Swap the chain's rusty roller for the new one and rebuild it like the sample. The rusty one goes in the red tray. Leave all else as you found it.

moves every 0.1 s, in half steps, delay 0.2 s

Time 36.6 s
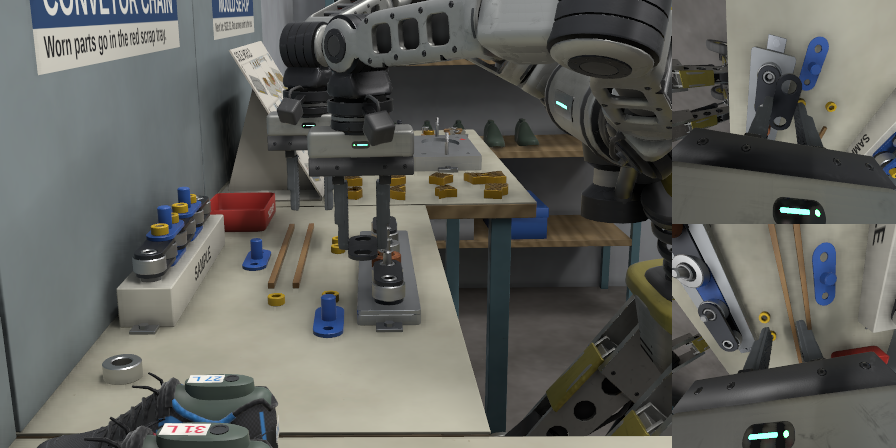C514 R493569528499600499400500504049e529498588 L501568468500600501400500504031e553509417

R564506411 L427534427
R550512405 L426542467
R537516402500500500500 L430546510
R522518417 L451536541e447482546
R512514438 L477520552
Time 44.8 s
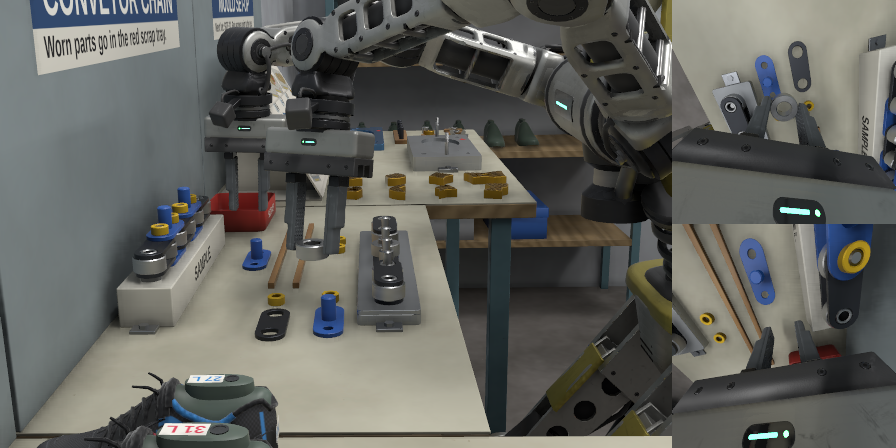C514 R466572535497600500400497506030e522514581 L493567473491598481409500541035e544495432

R512512447499500498500 L565494561502462499500e482498518
R511512457499500498500 L554498551500464500500e485494521
R506512471 L540502539500470500500e485498519
R502510487 L521504521501482498500
L506502507
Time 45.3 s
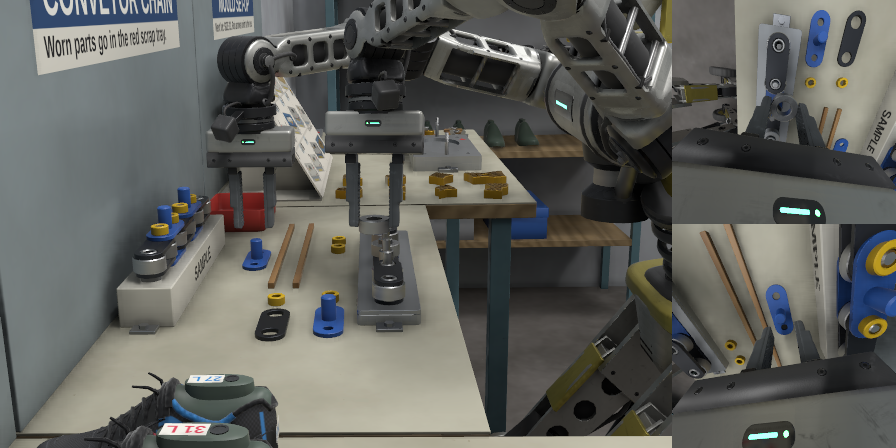C514 R469574522500600500400500505030e523519570 L509565488498598479400499509035e541493437

hold
hold
L500508515
L499518527499502502500e476508519
R500500500 L500526521e472524510
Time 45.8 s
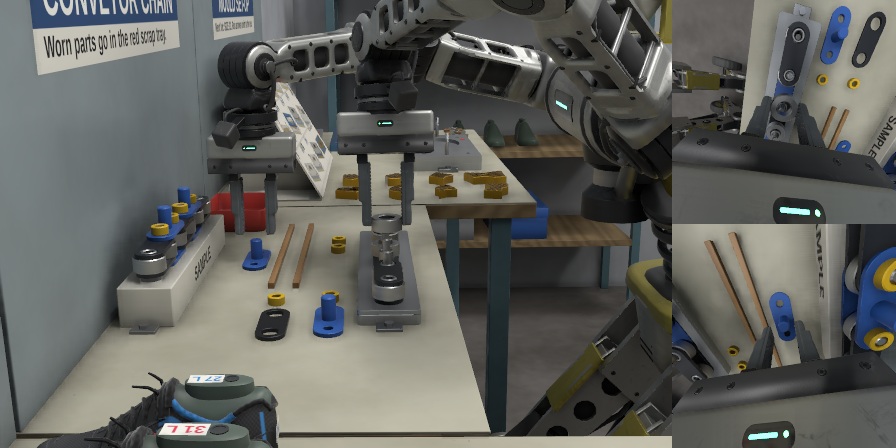C514 R469575521499600499400499505030e523519570 L511566490500598480400500504035e539493438

L500530506e479524500
L500528500
L501526502
L500526500
L500528500
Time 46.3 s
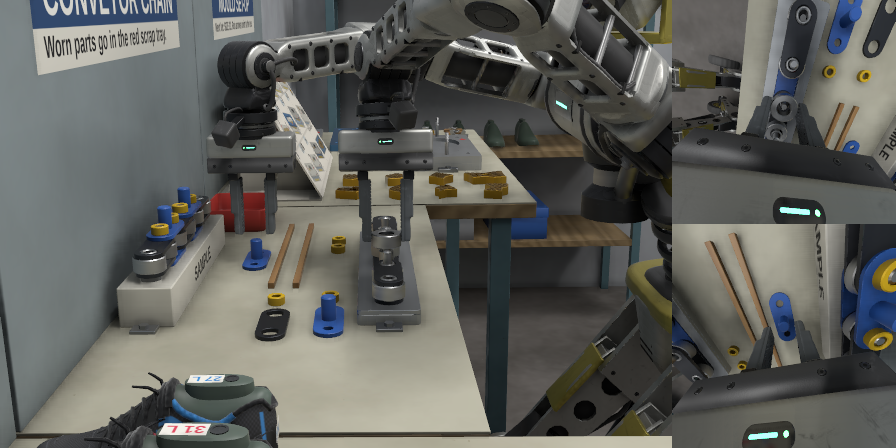C514 R469575521499600499400499505030e523519569 L511573493498598479400499504035e534498440

L500522500
L500512500
hold
L500500500
hold
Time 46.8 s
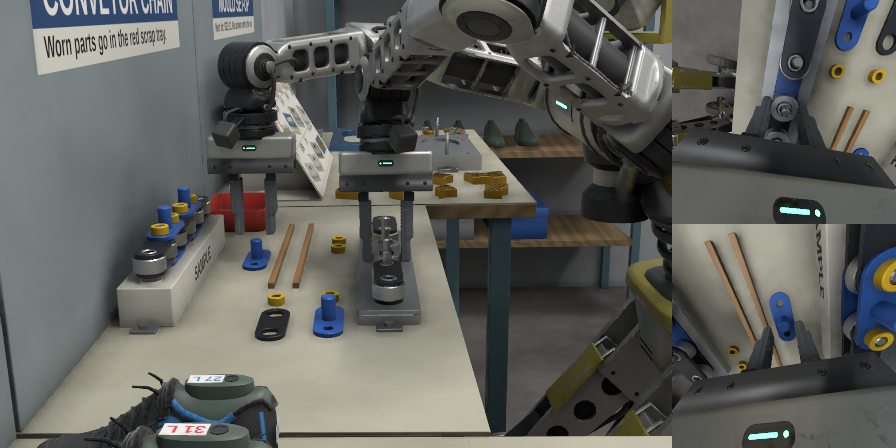C514 R469575521499600499400499505030e523519569 L511578493498598479400499505035e533499441

hold
L500500500500500500514
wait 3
L500490500
L500474500
L491460492502500499493
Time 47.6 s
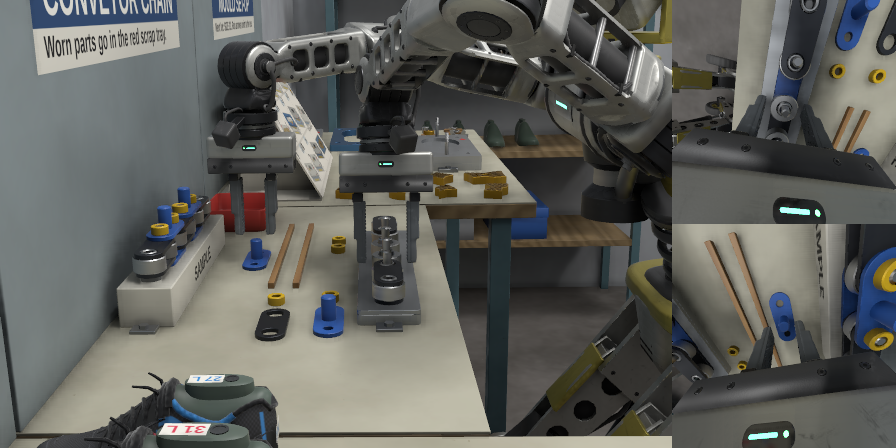C514 R469575521499600499400499505030e523519569 L511578493499598479400499505049e533499441

L476454476504500499500
L461464459508500500500e525514457
L447484444510498499500e522528452
L440502436510500499500e517534458
L440512434508500500500e514534463
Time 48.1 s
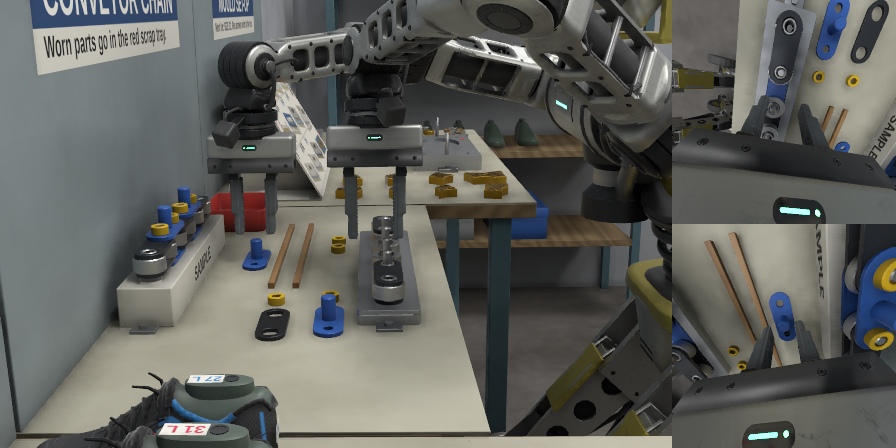C514 R469575521499600499400499505030e523519569 L505569488499599483400500504042e539500433

L440518436509500502500
L440524436511500501500
L440530436510500499500e504516486
L441532438510500499500e500510494
R500500500 L450532448509500502500e496506501
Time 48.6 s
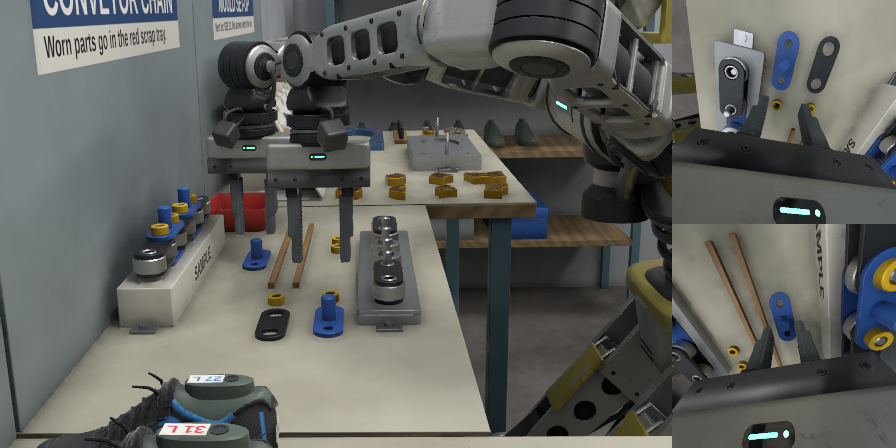C514 R469575521499600499400499505030e523519570 L489573470500600493400500504042e541508425

L464530462507500502500e496506501
L479520479504500501500
L491510492
hold
hold
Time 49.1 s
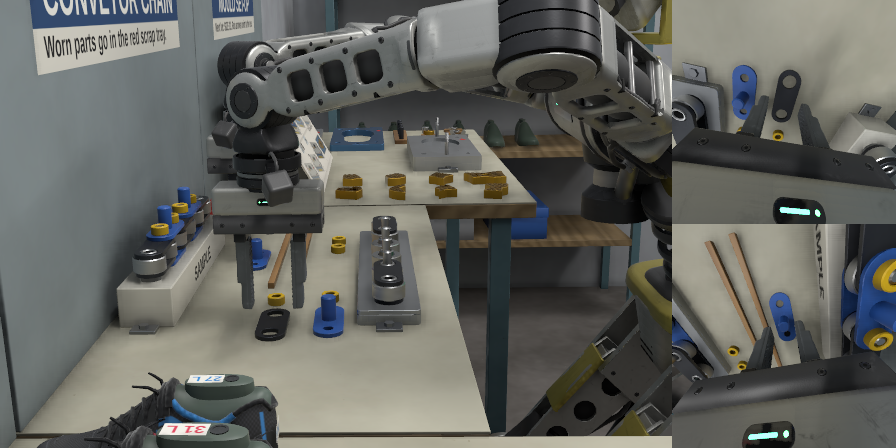C514 R469575521499600499400499505030e523519569 L479580460500600500400500504042e540510425

hold
hold
L501510502
L501522504
L502524501502500499500
L500516500e499498502
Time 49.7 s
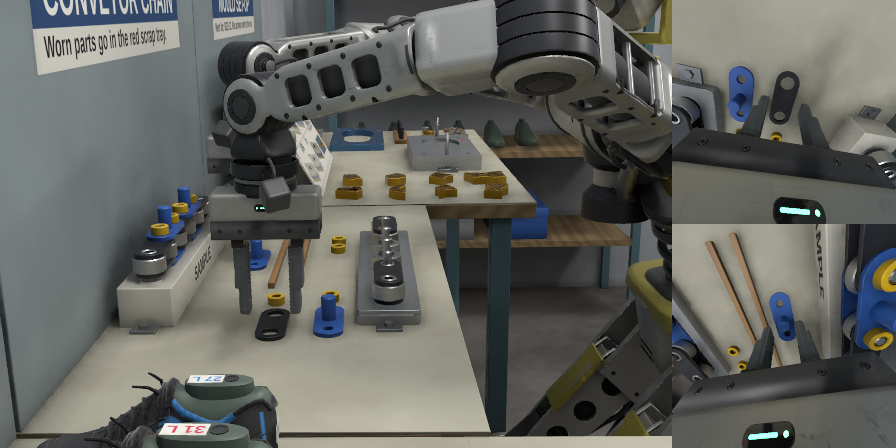C514 R469575521499600499400499505030e523519569 L479582460500600499400500504042e539510426

hold
hold
L500500500
L500500500500500500460
L500500500500500500460
L500500500500500500466
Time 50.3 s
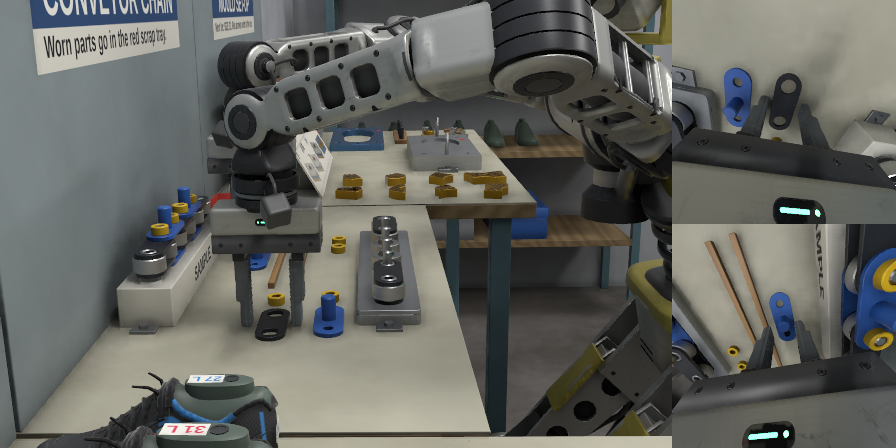C514 R469575521499600499400499505030e523519569 L479585460500600500400500504042e539510426

hold
L500494500
L502484499
L507470510
L518460528
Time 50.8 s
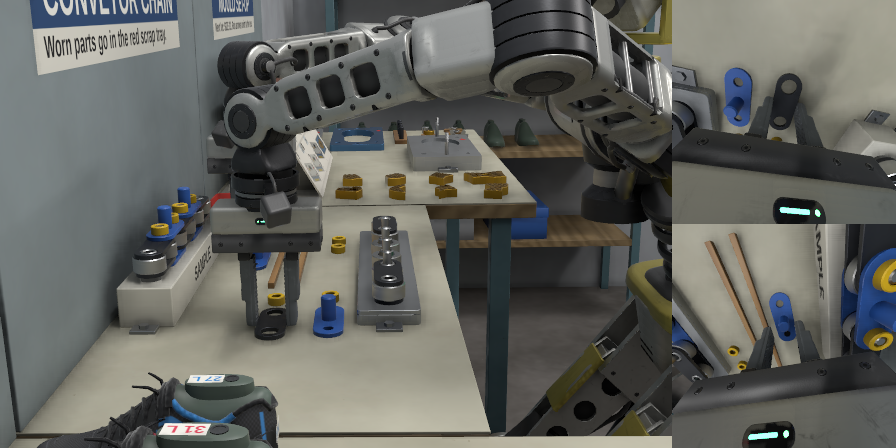C514 R469575521499600499400499505030e523519569 L479583460500600500400500504031e539510426

L528454548
L539456564
L545460570
L548464574500498500500
L549468576e499474519
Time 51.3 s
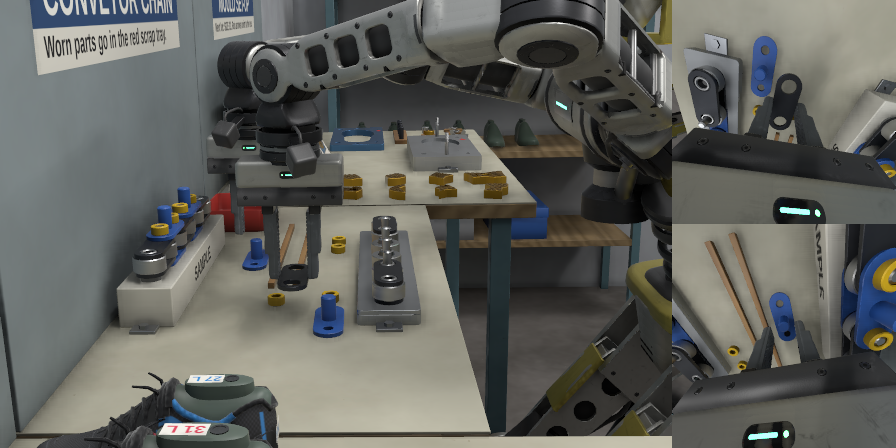C514 R469575521499600499400499505030e523519569 L487572473500600500400500504031e542503428

L549472578
L542480567
L533492551
L521500531
L508502514
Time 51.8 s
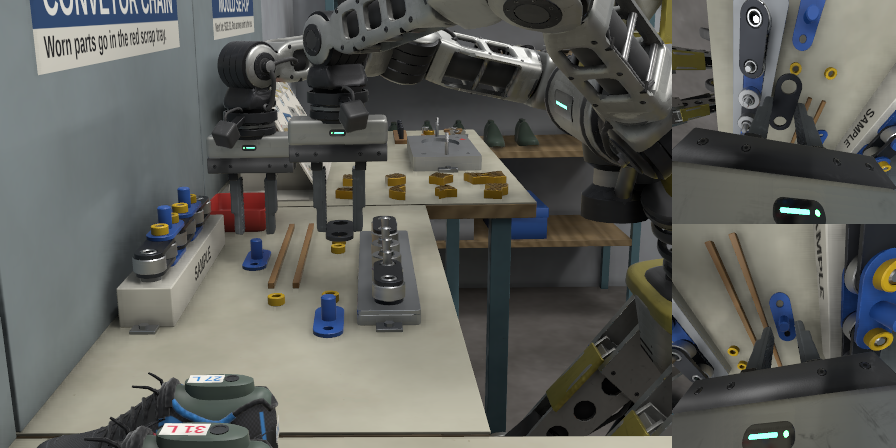C514 R469575521499600499400499505030e523519569 L499566491499600500400499503031e541496434

L501500504
hold
hold
R500516500501500498500 L518500513
R500532500 L539502526
R500532500 L549504534e498496507
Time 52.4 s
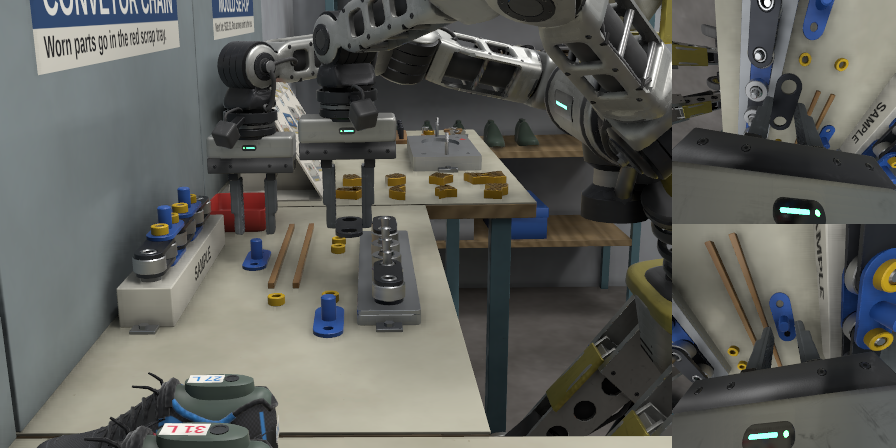C514 R469575521499600499400500505030e523520569 L500567493500600500400500503031e541495435

R501520502 L547508532499500498500e488510503
R500510500 L531516522499500498500e486514502
R498504501500500500470 L516522512
L505524505
L502526499
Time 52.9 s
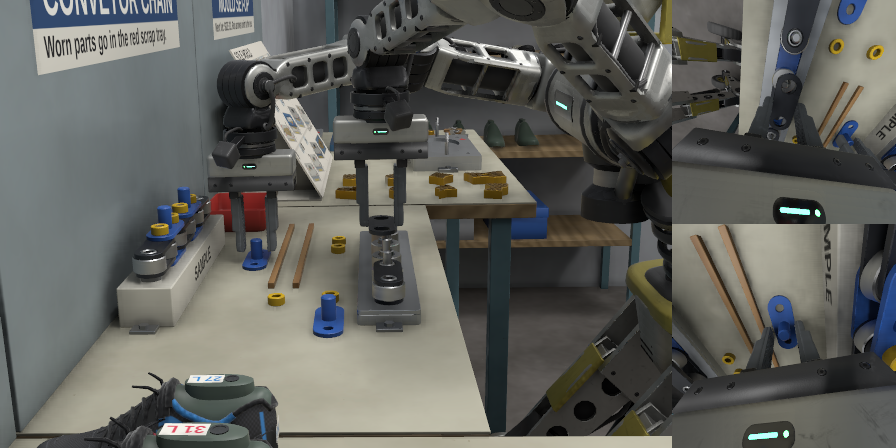C514 R469581521501600500400501505030e522522569 L511569500500600500400500503031e539496437

L500524500
L500518500
L500510500
hold
hold
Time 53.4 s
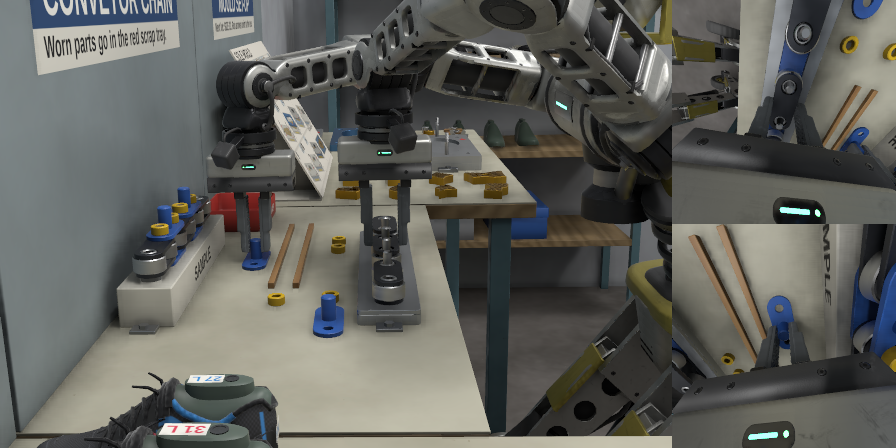C514 R469581521501600500400501505015e522522569 L511575500500600500400500503031e537497437

R500488500 L500502500500500500511
R502478499 L500500500
R500480500 L500490500
R502488501 L498478494498500501488
R518480505 L490470474
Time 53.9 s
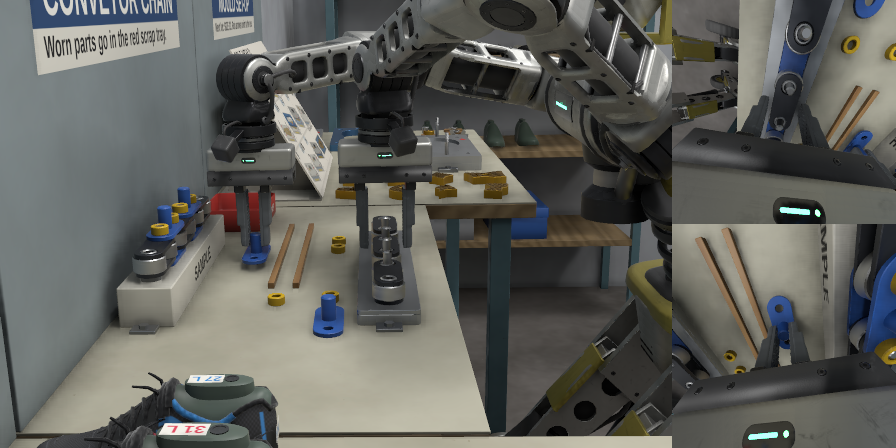C514 R469578521501600500400501505015e523521569 L511574500500600500400500503042e538497437

R539464512 L481468447
R559454517 L471478421
R572456519500498500500e512434565 L465490406e537538440
R578460519e519436559 L463500400
R582464516 L463506400
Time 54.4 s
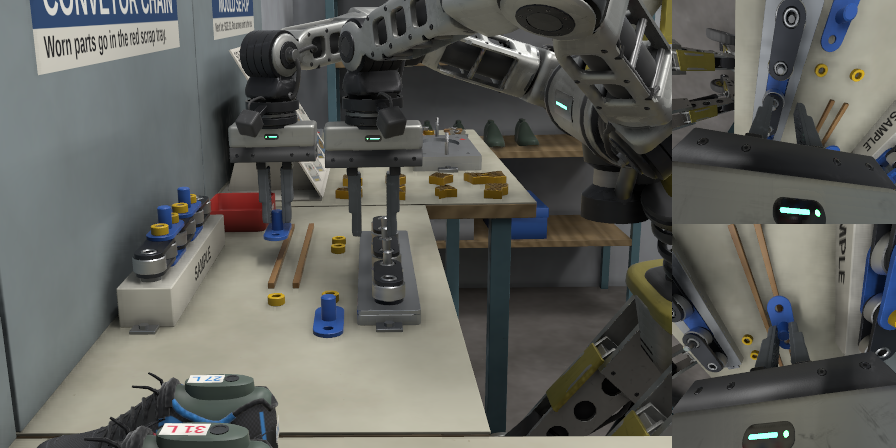C514 R481570524500600500400500504015e524509581 L505568485500600500400500503030e545500426

R586468509 L459512401500502500500
R581472500 L459520408
R560486485 L468530440
R537498475 L478532475
R517504481 L486520496
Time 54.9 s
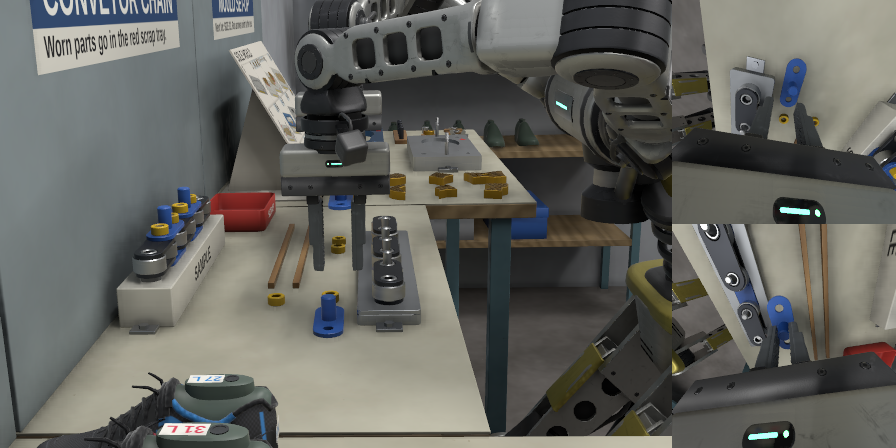C514 R501562524500600500400500504015e529498590 L495572462500600501400500504030e551509417

hold
hold
hold
R518500482 L501518502500498500500
R536502467 L501532502
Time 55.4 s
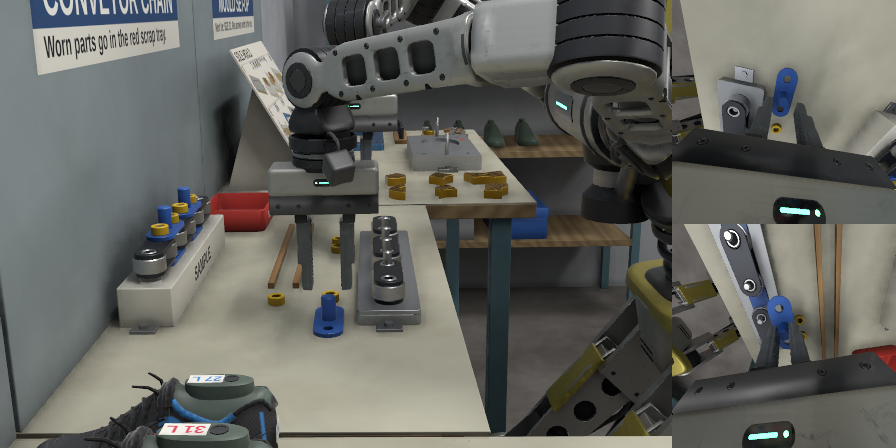C514 R503563522500600500400500504015e529498588 L494575461500600500400500504030e550510418

R543504461 L502532501500498500500
R539506468500502500500 L501520502
R527510480 L501510502
R512514490 L500504500500500500470
R501518498
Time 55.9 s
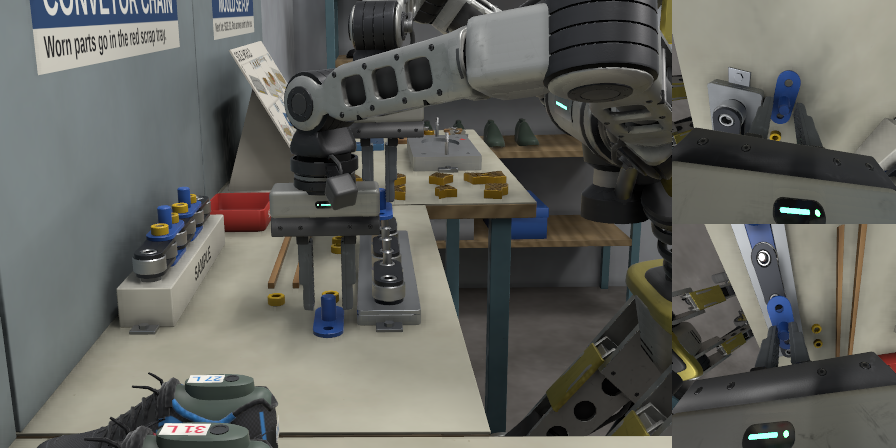C514 R512565514500600500400500505015e530497582 L494581462500600500400500503030e549511418

R500520500
R500520500
R500520500
R500514500
hold
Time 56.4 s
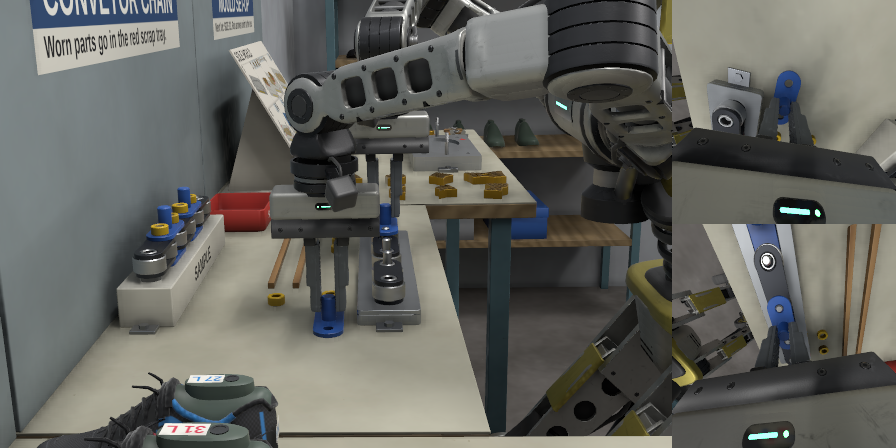C514 R512570513500600500400500505015e529499582 L494581462500600500400500503015e549511418

hold
R500500500500500500515 L500488500
R500498500 L500478500
R500480500e509486502 L500480500
R497462505 L501488502
R482472530 L505480511
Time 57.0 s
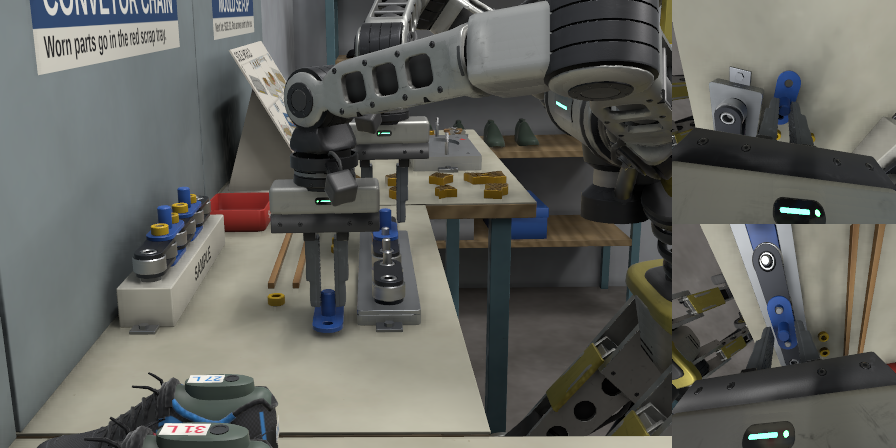C514 R512570513500600500400500505030e530498581 L494579462500600500400500503015e550510418

R465496558 L509464524e499490504
R455522575 L515454539
R453536576500500500503 L519452546
R454546573500498500500 L521452550
R459550568 L521458552
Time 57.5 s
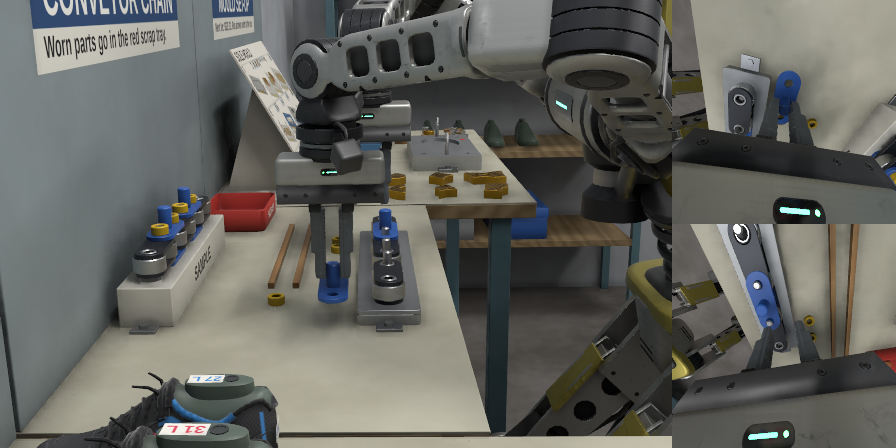C514 R505568526500600500400500505031e529499594 L496571468500600500400500503015e549506420

R471548550 L517472545
R482540530 L514484534
R491524513 L507494517
R497508505
hold
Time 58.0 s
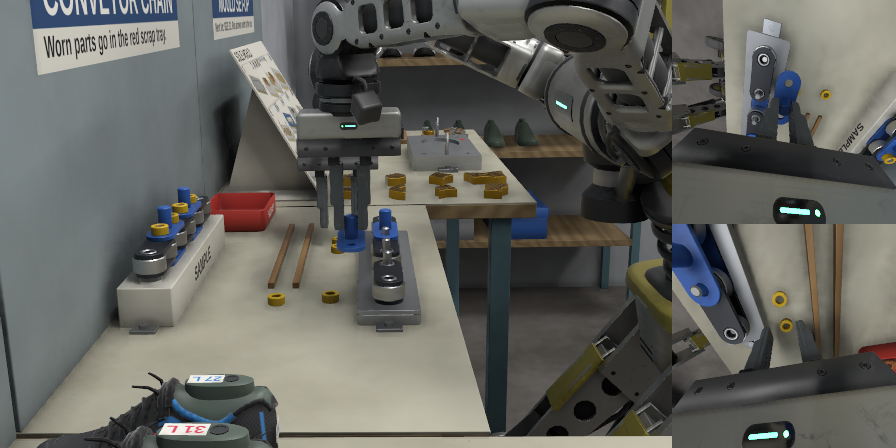C514 R497580539500600500400500504033e527505602 L501563479500600500400500503015e548501424

hold
hold
hold
R500512500 L519500515500498500500
R500522500 L538500531
R502524499 L546502539498498501500
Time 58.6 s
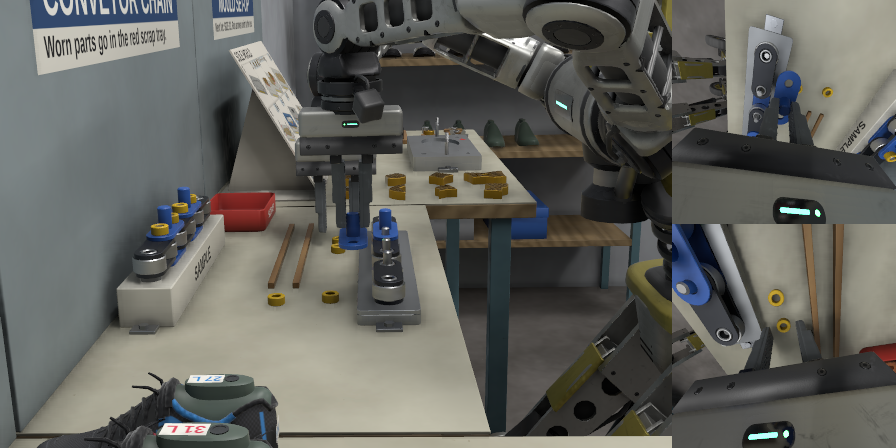C514 R497581539500600500400500504033e527505602 L502563480500600500400500502015e548500425

R500516500 L541506534e496494507
R500508500 L527512521
R500502500500500500467 L511516509
L503518503
L500518500
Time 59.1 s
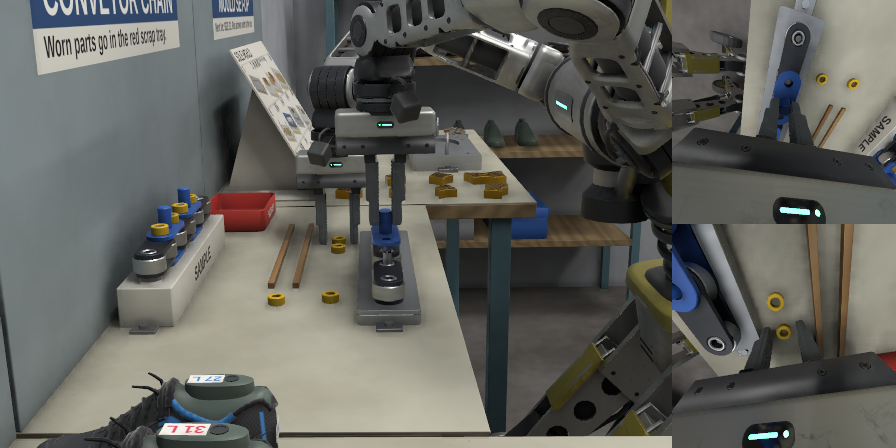C514 R497585539500600500400500504033e526507602 L511565487500600499400500501015e547499426

L500520500
L500522500
L500514500
hold
L500500500
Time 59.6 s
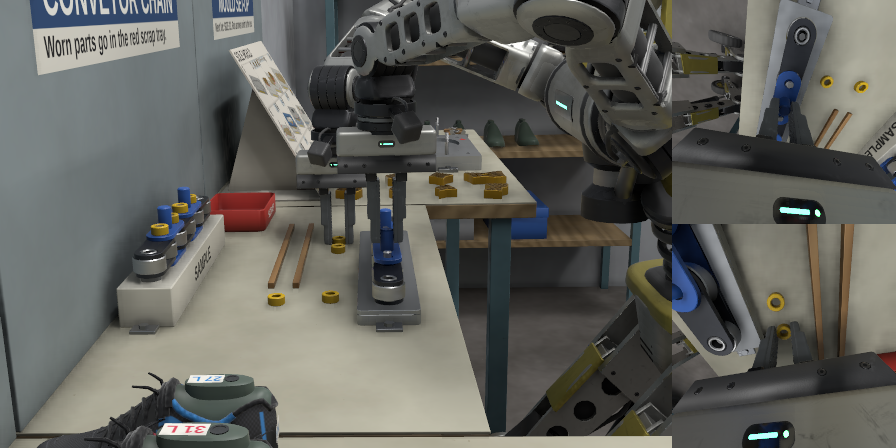C514 R497585539500600500400500504019e526507602 L511570487500600499400500501015e546500426

hold
R500498500 L500500500500500500515
R500488500
R502476499 L500498500
R511462501e514474506 L500480500
R523450502 L496462495
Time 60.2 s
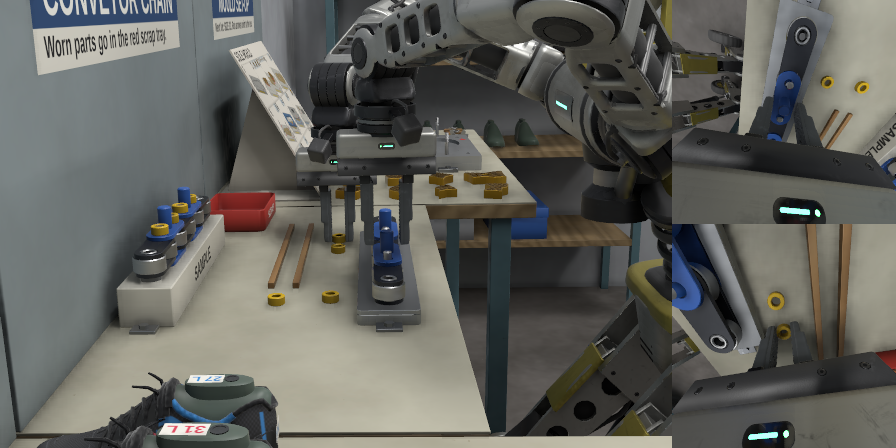C514 R497582539500600500400500504019e526506602 L511570487500600499400500501030e546500426

R537440498 L481472468
R547440491 L462498440500500500503
R549444476 L449524429
R547452462 L445540439500502500500
R538468443 L448554471500504500500
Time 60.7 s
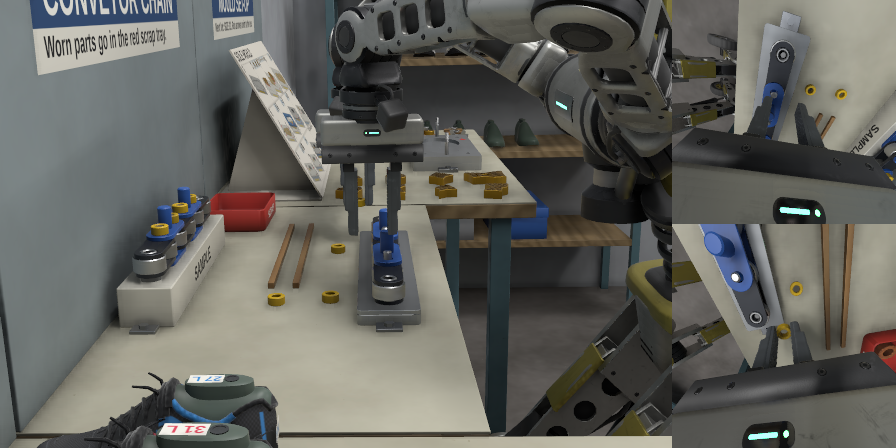C514 R507568537500600500400500504019e532497603 L504567477500600500400500501033e549503422

R526482432 L454560505e458516520
R514494438 L471548531e456508527
R503502453 L488528539500502500500
R501504475 L499512527
L501504510
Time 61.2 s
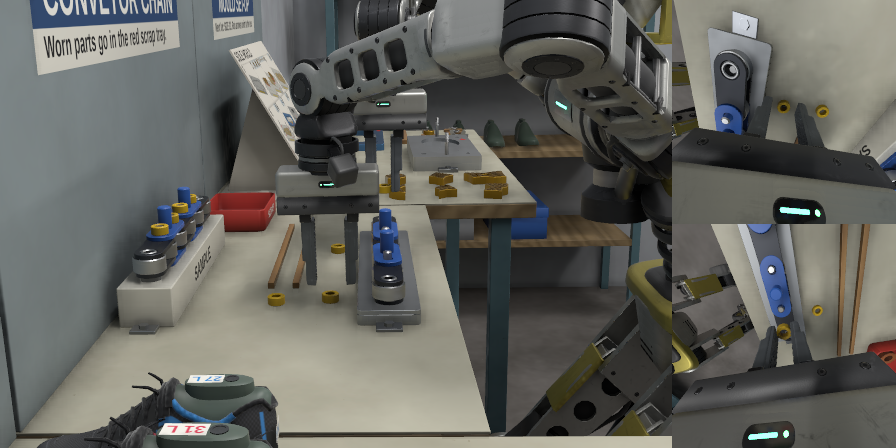C514 R513563522500600501400500504019e531494590 L494579478501600500400501504033e541506427

hold
hold
hold
R499518496 L498512501
R499536490 L496522499501500502500
R500538492 L496524499
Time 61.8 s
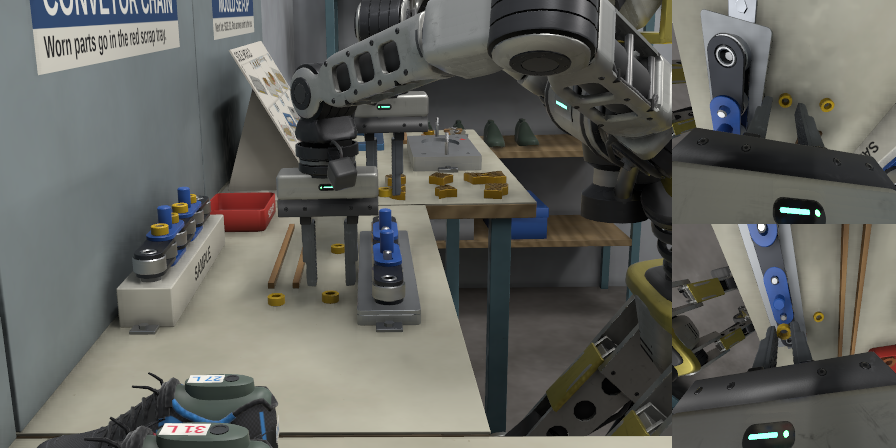C514 R513564521500600500400500504019e531495589 L494581480500600500400500504033e540506427

R499528498e498504494 L500516500
R500522500498502501500
R500522500 L500502500500500500467
R500526500
R500528500
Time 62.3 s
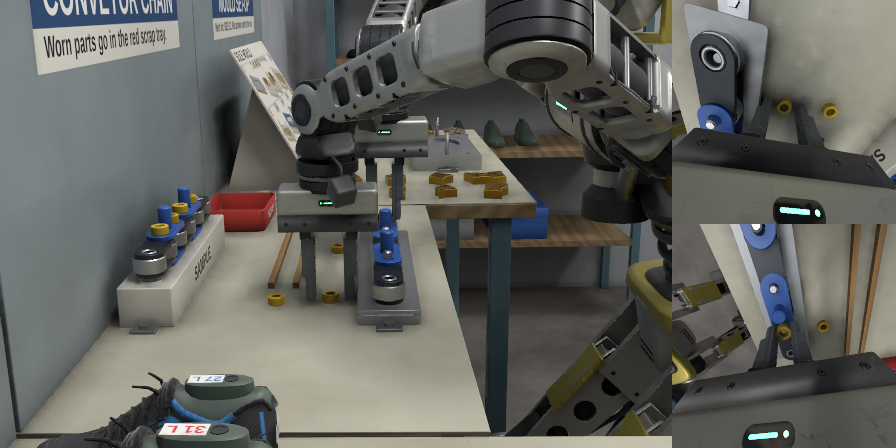C514 R512572520500600499400500505019e530498587 L494584479500600500400500504021e539507427

R500530500
R500528500
R500512500
R500496500502498499500
R500494500
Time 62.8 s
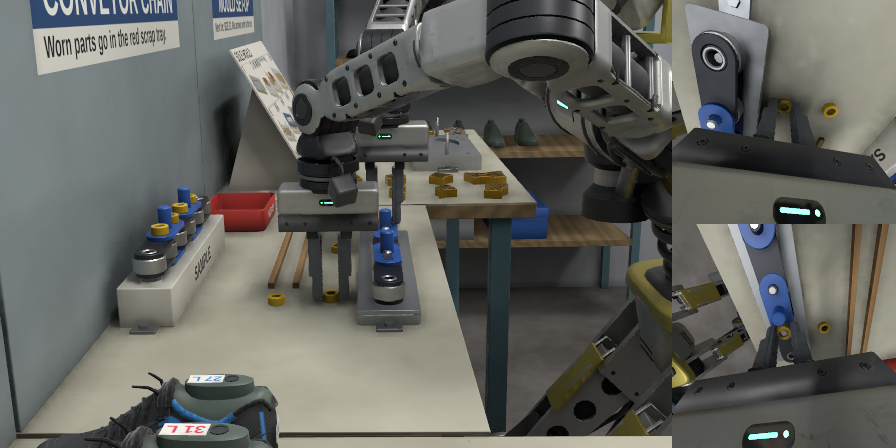C514 R512573520500600499400500505019e529498587 L494584480500600500400500504019e539507427

hold
R500492500
hold
hold
R500494500
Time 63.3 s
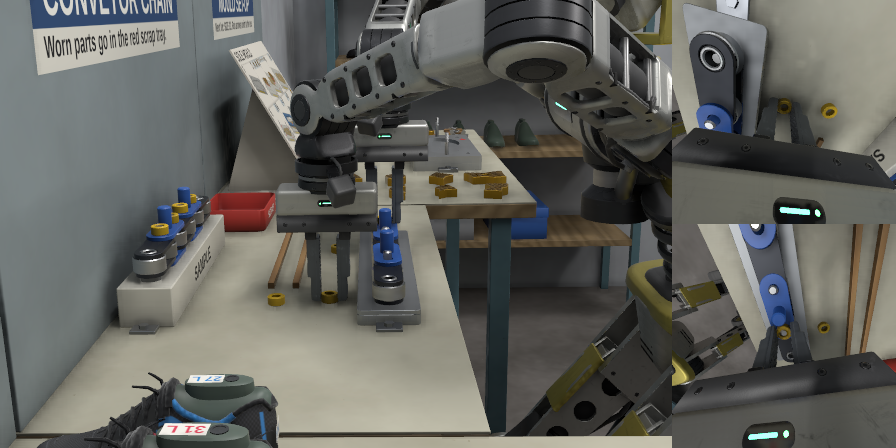C514 R512572520500600500400500504019e530498587 L494584479500600500400500504019e539507427

R500494500500500500513 L500498500
R500496500 L500488500
L501478498
R501490502 L504472478
R500476506 L509468458
R493476533 L521460450
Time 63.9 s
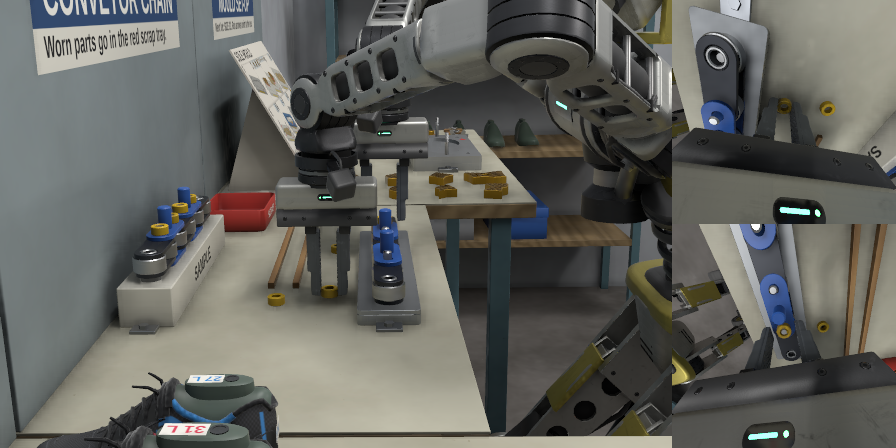C514 R512572520500600500400500504032e530497588 L494581479500600500400500504019e541506426

R485488563 L533452455
R464506577 L544444473
R446524567 L552444493e540500478
R437544533 L552454523e521492494
R441556496 L546466543e503480510
